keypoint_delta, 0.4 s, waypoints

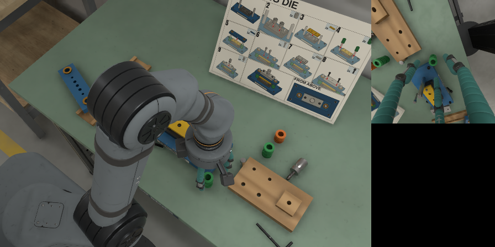R 22 874 338, 1 100 0, -39 1 -92, 74. Camera 970, -4 88 48, 100 4 0

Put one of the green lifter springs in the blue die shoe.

R499549502491501477510500521
